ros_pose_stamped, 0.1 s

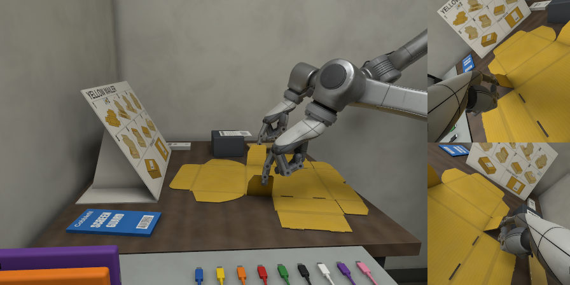R 693 -189 66, -19 1 -98, 98 4 -19, 0, tips 27 86 102, 31 119 131, 5 44 70, -11 41 64. L 680 131 67, -19 -3 -98, -98 -4 19, 0, tips 27 -85 102, 31 -120 131, 5 -44 70, -11 -41 64. Base. Camera 773 758 315, 14 -96 -26, -99 -15 1
right_pose: {position: {x: 0.6932, y: -0.1888, z: 0.0664}, orientation: {x: -0.691, y: -0.717, z: 0.064, w: 0.072}}
right_gripper: {position: 0.0000}
right_thumb: {thumb_x: 0.0273, thumb_y: 0.0858, thumb_z: 0.1019}
right_index: {index_x: 0.0308, index_y: 0.1193, index_z: 0.1308}
right_middle: {middle_x: 0.0054, middle_y: 0.0436, middle_z: 0.0705}
right_ring: {ring_x: -0.0108, ring_y: 0.0407, ring_z: 0.0635}
left_pose: {position: {x: 0.6797, y: 0.1313, z: 0.0671}, orientation: {x: 0.719, y: -0.688, z: -0.061, w: 0.076}}
left_gripper: {position: 0.0000}
left_thumb: {thumb_x: 0.0272, thumb_y: -0.0850, thumb_z: 0.1019}
left_index: {index_x: 0.0310, index_y: -0.1196, index_z: 0.1311}
left_middle: {middle_x: 0.0053, middle_y: -0.0439, middle_z: 0.0697}
left_ring: {ring_x: -0.0109, ring_y: -0.0406, ring_z: 0.0636}
base: {forward: 0.0000, left: 0.0000, turn_left: 0.000}

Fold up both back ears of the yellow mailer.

right_pose: {position: {x: 0.6915, y: -0.1651, z: 0.0682}, orientation: {x: -0.690, y: -0.719, z: 0.033, w: 0.077}}
right_thumb: {thumb_x: 0.0268, thumb_y: 0.0847, thumb_z: 0.1022}
right_index: {index_x: 0.0336, index_y: 0.1188, index_z: 0.1309}
right_middle: {middle_x: 0.0057, middle_y: 0.0432, middle_z: 0.0696}
left_pose: {position: {x: 0.6787, y: 0.1083, z: 0.0690}, orientation: {x: 0.718, y: -0.690, z: -0.034, w: 0.081}}
left_thumb: {thumb_x: 0.0273, thumb_y: -0.0852, thumb_z: 0.1028}
left_index: {index_x: 0.0340, index_y: -0.1196, index_z: 0.1301}
left_middle: {middle_x: 0.0054, middle_y: -0.0439, middle_z: 0.0688}
left_ring: {ring_x: -0.0108, ring_y: -0.0401, ring_z: 0.0631}
